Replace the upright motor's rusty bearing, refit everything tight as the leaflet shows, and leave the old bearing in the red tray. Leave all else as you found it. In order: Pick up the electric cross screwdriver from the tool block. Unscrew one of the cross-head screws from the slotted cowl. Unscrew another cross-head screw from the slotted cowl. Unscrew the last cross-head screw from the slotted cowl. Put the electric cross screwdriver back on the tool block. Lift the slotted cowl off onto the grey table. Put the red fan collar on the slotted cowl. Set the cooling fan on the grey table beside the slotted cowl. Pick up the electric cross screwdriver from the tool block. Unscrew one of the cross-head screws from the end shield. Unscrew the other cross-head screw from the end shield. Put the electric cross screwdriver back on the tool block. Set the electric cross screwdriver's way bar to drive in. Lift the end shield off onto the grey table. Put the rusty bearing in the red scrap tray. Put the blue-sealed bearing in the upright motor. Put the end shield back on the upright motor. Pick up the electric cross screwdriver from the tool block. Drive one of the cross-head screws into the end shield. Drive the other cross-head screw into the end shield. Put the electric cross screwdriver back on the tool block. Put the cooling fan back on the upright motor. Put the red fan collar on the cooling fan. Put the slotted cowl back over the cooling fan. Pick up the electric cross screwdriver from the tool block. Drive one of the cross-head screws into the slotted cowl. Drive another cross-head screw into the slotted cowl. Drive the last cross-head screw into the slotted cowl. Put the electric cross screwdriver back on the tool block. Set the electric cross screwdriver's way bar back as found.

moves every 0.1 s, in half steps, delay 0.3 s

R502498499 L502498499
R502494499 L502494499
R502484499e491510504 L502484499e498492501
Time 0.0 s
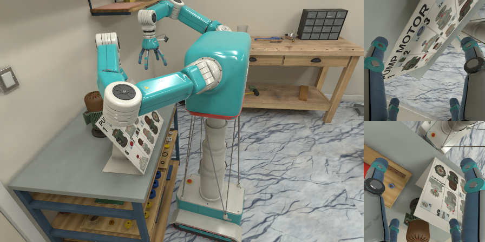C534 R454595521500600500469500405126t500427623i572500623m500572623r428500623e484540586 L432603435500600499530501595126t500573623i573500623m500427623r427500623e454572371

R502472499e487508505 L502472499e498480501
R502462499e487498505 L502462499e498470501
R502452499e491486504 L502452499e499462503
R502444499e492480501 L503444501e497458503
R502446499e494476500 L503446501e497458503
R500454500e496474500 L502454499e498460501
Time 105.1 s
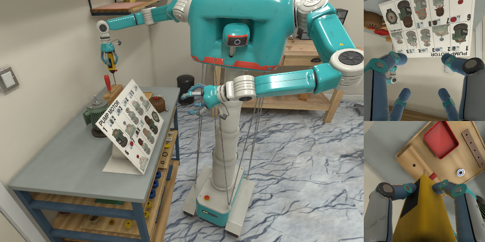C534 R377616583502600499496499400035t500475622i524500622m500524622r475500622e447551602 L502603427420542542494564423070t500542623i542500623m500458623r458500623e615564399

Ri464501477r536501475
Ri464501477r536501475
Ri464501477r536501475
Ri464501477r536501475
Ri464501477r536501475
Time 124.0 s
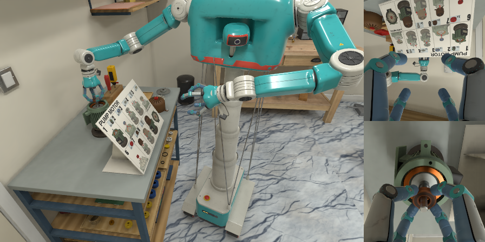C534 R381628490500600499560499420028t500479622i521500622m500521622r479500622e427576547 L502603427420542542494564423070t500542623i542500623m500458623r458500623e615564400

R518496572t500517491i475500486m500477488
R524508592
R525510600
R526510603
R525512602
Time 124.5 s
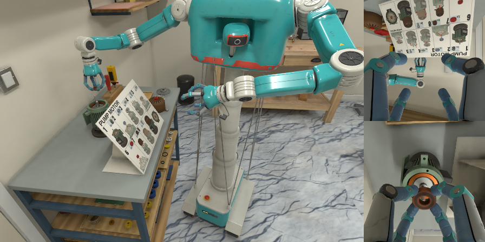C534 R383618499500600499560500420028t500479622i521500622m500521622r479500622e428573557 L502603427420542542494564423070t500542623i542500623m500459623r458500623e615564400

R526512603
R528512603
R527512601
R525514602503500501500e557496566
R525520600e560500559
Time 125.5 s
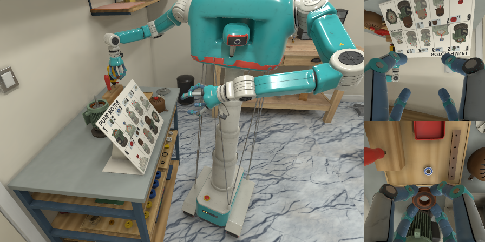C534 R397628553500600499560500420028t500479622i521500622m500521622r479500622e454570600 L502603427420542542494564423070t500542623i542500623m500459623r458500623e615564400

R518570570
R517576562
R514574555
R510562539
R507540523
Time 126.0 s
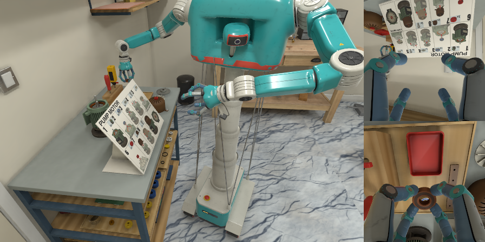C534 R403644576500600499560500420028t500479622i521500622m500521622r479500622e467572607 L502603427420542542494564423070t500542623i542500623m500459623r458500623e615564400

R504522511
hold
R501500502
hold
hold
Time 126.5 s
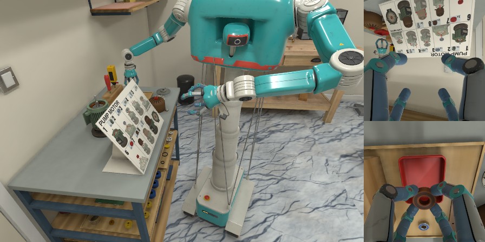C534 R406659585500600499560500420028t500479622i521500622m500521622r479500622e470577605 L502603427420542542494564423070t500542623i542500623m500459623r458500623e615564400

hold
R500506500
R497518499
R497534499
R497548497502500499500
R497550499
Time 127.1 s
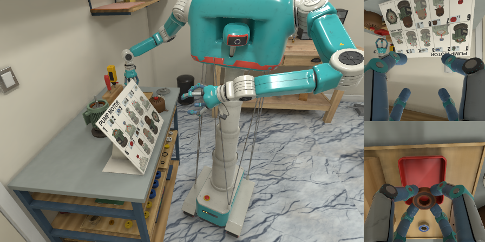C534 R406660585500600500560500420028t500479622i521500622m500521622r479500622e470577605 L502603427420542542494564423070t500542623i542500623m500458623r458500623e615564400

R497544499500500500500t500514493i480501490m500483492r517501492
R500530500t500505498i493500497m500494498r506500498e497524480
R500518500t500499500i501500500m500501500r499500500
R500508500t500498500i502500500m500502500r498500500
Rt500497500i503500500m500503500r497500500
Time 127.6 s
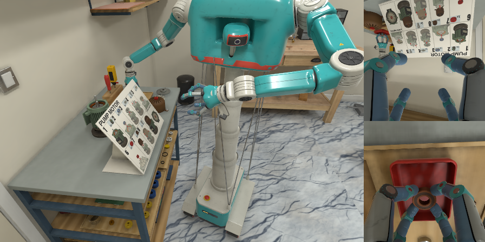C534 R405671584500600500560500420028t500479622i521500622m500521622r479500622e467583599 L502603427420542542494564423070t500542623i542500623m500459623r458500623e615564400

Rt500496500i504500500m500504500r496500500
Rt500494500i506500500m500506500r494500500
Rm500505501
Ri504500501
R501490502m500502501r498500501
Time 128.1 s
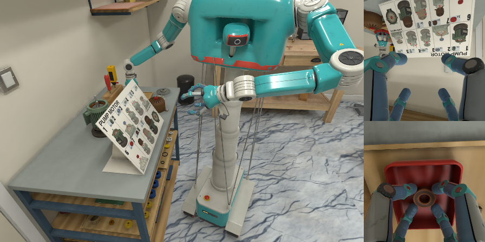C534 R405674584500600500560500420036t500475622i524500622m500524622r475500622e467586597 L502603427420542542494564423070t500542623i542500623m500458623r458500623e615564400

R501478502t500499501
R500454500m500501500
R500428500
R499418492
R499424479
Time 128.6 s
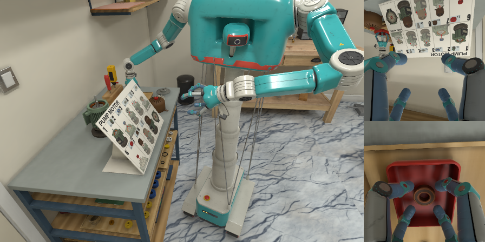C534 R405672584500600500560500420046t500470623i530500623m500529623r470500623e468585598 L502603427420542542494564423070t500542623i542500623m500459623r458500623e615564400

R493446453
R490472427
R488490406
R487496398
R488506400e465534451
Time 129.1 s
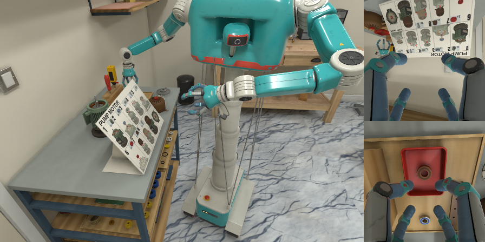C534 R404654579500600500560500420047t500470623i530500623m500530623r470500623e468576605 L502603427420542542494564423070t500542623i542500623m500459623r458500623e615564400

R488518404e468540444
R492538426
R495558453
R500558477
R501542491498500501500
